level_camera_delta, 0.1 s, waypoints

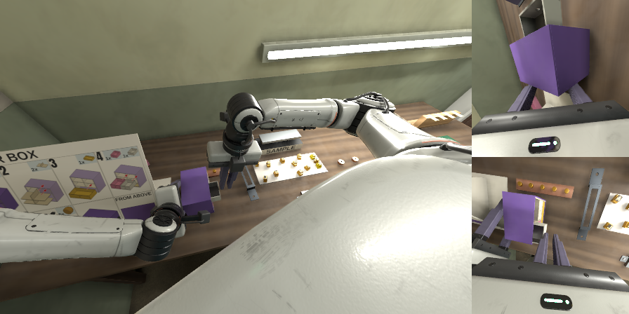R -32 436 258, -19 98 -4, 95 20 23, 13. L -190 499 258, -17 69 70, 16 72 -67, 71. Base. Camera 551, 0 76 65, 100 0 0

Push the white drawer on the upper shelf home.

R490520500500500501500 L501503500499500500499 B500500500
